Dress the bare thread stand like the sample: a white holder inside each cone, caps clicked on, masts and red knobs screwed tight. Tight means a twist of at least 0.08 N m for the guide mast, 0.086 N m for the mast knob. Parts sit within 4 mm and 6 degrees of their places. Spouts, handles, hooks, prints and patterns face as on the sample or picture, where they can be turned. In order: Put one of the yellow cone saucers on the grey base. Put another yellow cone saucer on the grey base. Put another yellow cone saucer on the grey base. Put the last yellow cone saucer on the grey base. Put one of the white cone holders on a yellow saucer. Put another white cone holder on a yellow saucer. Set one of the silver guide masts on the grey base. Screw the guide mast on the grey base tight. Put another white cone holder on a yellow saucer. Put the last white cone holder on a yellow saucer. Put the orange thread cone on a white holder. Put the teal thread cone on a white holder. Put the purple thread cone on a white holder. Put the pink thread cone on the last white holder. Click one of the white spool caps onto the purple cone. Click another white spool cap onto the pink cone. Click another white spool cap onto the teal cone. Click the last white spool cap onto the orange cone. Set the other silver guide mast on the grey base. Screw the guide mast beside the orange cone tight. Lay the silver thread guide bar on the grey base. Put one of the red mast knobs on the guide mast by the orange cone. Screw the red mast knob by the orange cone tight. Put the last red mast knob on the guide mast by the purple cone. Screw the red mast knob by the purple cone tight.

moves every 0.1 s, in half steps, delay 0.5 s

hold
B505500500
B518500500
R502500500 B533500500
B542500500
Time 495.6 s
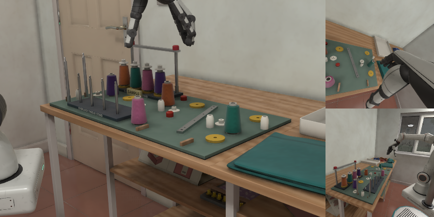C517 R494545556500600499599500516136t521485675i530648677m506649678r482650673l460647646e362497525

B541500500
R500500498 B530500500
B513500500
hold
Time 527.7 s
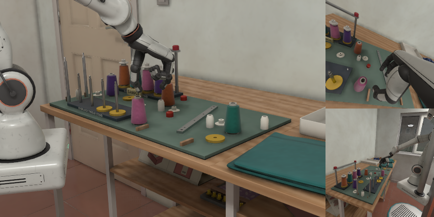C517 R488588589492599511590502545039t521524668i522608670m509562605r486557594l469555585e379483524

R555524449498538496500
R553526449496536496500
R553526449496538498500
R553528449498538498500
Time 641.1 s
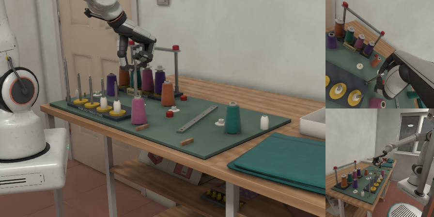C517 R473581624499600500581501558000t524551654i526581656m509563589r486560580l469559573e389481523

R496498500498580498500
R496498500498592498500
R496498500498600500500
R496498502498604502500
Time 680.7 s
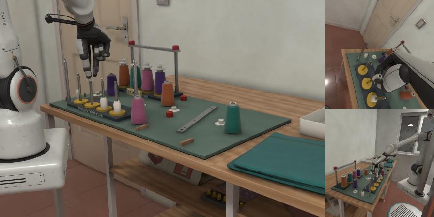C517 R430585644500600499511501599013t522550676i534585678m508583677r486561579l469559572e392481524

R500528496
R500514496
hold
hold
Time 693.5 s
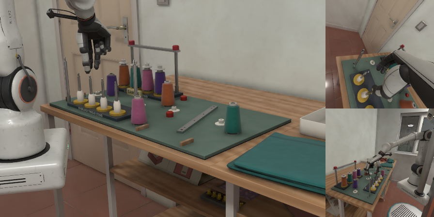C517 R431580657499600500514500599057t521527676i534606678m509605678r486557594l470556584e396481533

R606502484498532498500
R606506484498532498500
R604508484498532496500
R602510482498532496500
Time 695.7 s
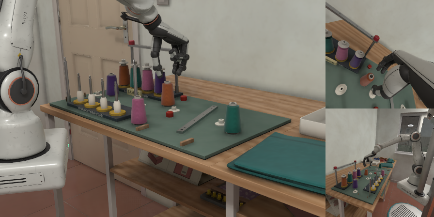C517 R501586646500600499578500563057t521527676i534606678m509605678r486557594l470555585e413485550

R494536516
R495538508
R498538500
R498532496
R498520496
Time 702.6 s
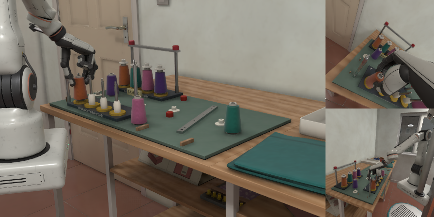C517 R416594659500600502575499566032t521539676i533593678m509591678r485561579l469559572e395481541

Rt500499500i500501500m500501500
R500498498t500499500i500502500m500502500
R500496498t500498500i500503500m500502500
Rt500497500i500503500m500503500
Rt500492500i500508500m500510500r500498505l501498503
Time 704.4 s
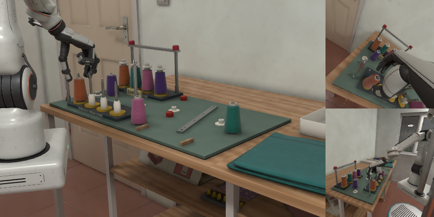C517 R416584659500600502575498566058t521527676i534605678m509606678r486558593l470556584e395481535

R573456449
R586480438498498500500
R589492436
R591498436
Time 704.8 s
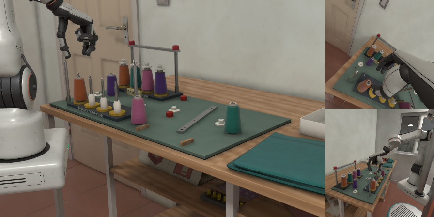C517 R417564658501600502576498566058t521527676i534605678m509606678r486557594l470556584e395481529

R591500436
R589500436
R589498436
R589500436498500498500
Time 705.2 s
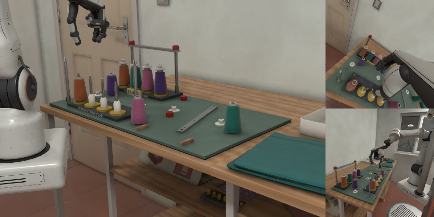C517 R431553648500600502575499566058t521527676i534605678m509606678r486557594l470556584e393482519

R589498436
R589498436
R589498436
R589500436498498498500
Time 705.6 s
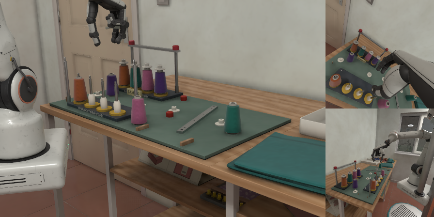C517 R451553635499600502575499567058t521527676i534605678m509606678r486557594l470556584e387483514

R586502438
R589506436
R586510438
R584518438498500498500
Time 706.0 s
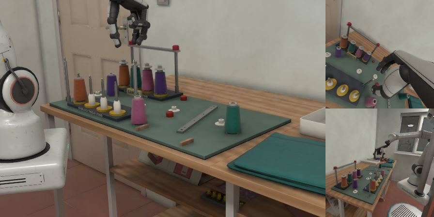C517 R470553621499600501574500567058t521527676i534605678m509606678r486557594l470556584e382483516

R584526438
R584534440
R582538442498500498500
R580542441
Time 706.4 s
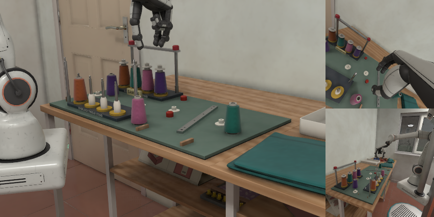C517 R489554608499600501573500568058t521527676i534605678m509606678r486557594l470556584e383482523

R580542441
R580542443
R580542443498498498500
R578542443
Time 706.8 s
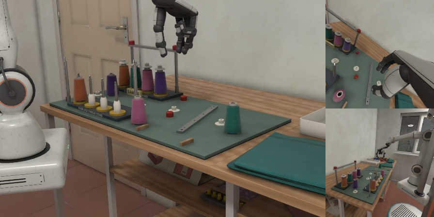C517 R507559594499600501573500568058t521527676i534605678m509606678r486557594l470556584e392481530

R578542443
R576540445
R571540449
R552538463
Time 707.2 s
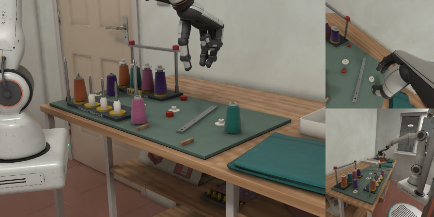C517 R525568582499600500573501568058t521527676i534605678m509606678r486557594l470556584e406482534

R526536480
R507524495
R500512500
hold
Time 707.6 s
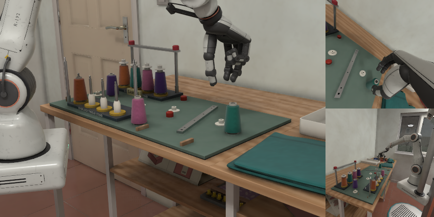C517 R542578569499600500572501569058t521527676i534605678m509606678r486557594l470556584e423485534

hold
hold
hold
hold
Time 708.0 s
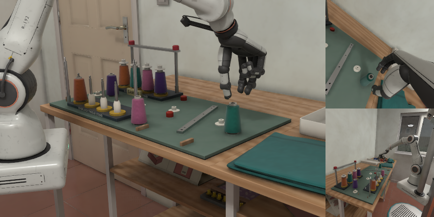C517 R550585564499600500572501569058t521527676i534605678m509606678r486557594l470556584e432489533

hold
R496498500
hold
hold
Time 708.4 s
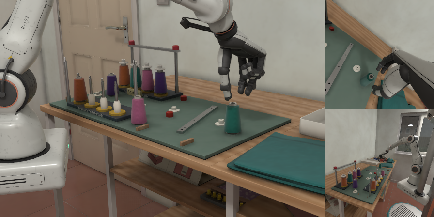C517 R550586564500600499572501569058t521527676i534605678m509606678r486557594l470556584e432489533

hold
R495510508
R490522517
R490532519
R490536515500498498500
R493540507
R498538502
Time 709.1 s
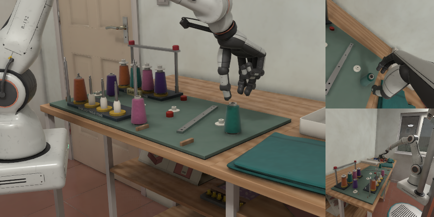C517 R550586564500600499572501569058t521527676i534605678m509606678r486557594l470556584e431489533

R498532500
R498520500
R498508498
hold
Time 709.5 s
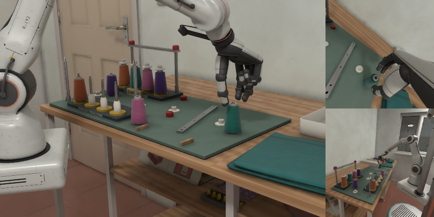C517 R548593568500600499572501570058t521527676i534605678m509606678r486557594l470556584e432489534

hold
hold
Rt500505500i500493500m500494500
R498500500t500511500i500488500m500488500
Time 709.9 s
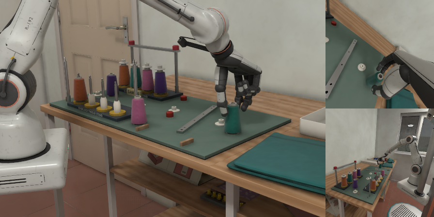C517 R548600568500600499572500570058t521527676i534605678m509606678r486557594l470556584e435490535

Rt500511500i500487500m500488500
R498500500t500510500i500493499m500488499
Rt500509500i500493499m500494499
Rt501501499i500497499m500499499
Rt501506498i499495499m500497498r500501497l500500498
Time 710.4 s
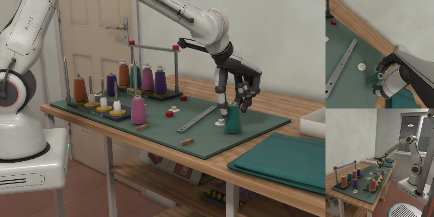C517 R548600568500600499572500570051t521530676i534601678m509603678r486557594l470556584e435490535

Rt501512496i499493498m500494497r500500496l501500496
Rt501515496i499493498r500500496l501501496
Ri499492498m500493498r500500496l501501496
R498494498r500500496l501501497
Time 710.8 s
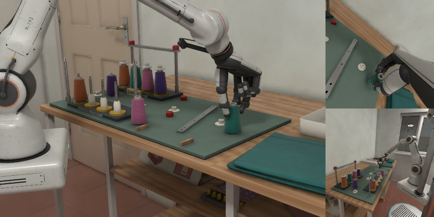C517 R548600568500600499572500570033t521538677i534592678m509593678r486557594l470556584e435490535

R498476500r500501496l501501497
R492454501r500501496l500501497
R465438505
R437432510r500501496l500501497
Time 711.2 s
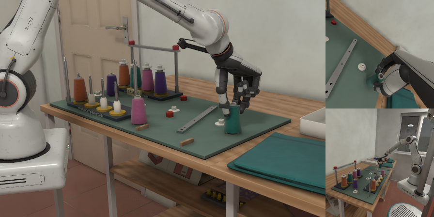C517 R548601568500600499572500570032t521538676i534591678m509592677r486557589l470556580e435490535

R418432514
R410436515500500502500r499501497l500501497
R406438515
R406438515t502514497r499502498
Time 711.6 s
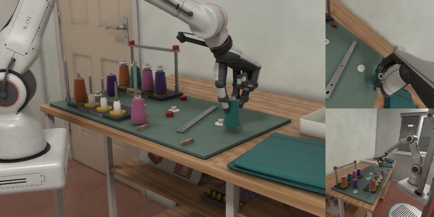C517 R547594568501600499572500570032t521538676i534591678m509592678r486558584l470558576e433489534

R406438517
R406442521
R405450527
R402460535
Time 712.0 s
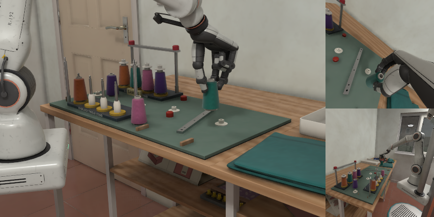C517 R529580572501600500572499569032t521538676i534591678m509592678r486559581l469559573e414483534

R401472543
R401482551
R404492555
R406496557
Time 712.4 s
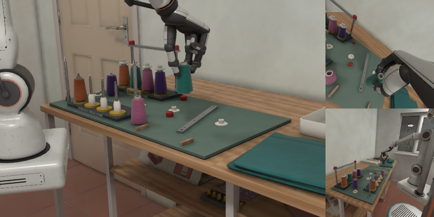C517 R509568576501600500572499569032t521538676i534591678m509592678r485560579l469559572e392481531

R406498559
R406498561
R407498563
R411498566
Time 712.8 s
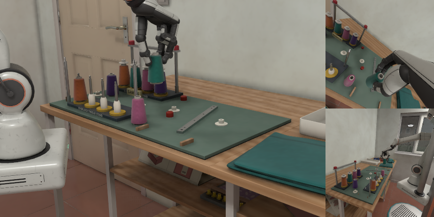C517 R488563586501600499572499569032t522538676i534591678m509592678r485560579l469559572e374484524

R417498572
R420498577
R426498581
R431496586
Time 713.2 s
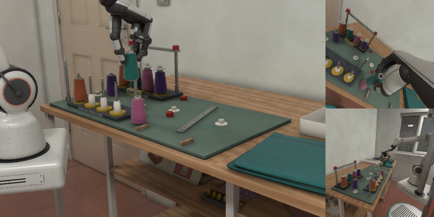C517 R468563599501600499572500569032t522538676i534591678m509592678r485560579l469559572e367488510

R435496588
R435494590
R437494588502500502500
R442498581
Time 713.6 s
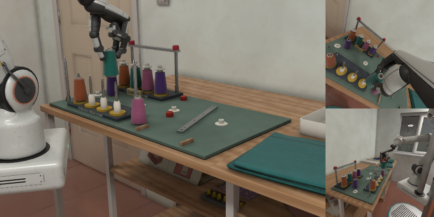C517 R449562617502600499572500569032t522538676i534591678m509592678r485560579l469559572e379488501

R461512552
R482522524
R495516508
R500508500
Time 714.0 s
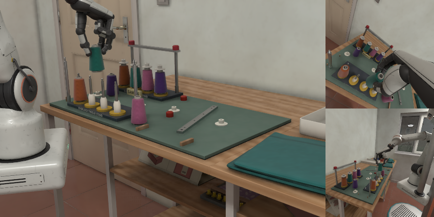C517 R437561635501600499572500569032t522538676i534591678m509592678r485560579l469559572e388484508

R500502498
hold
R500498498
hold
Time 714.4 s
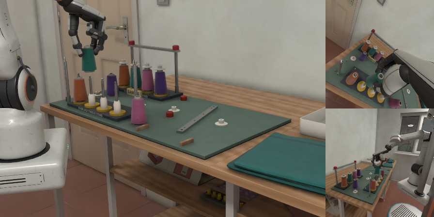C517 R429564645501600499572500569032t522538676i534591678m509592678r485560579l469559572e393482518

hold
hold
hold
R502498496
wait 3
R502508498
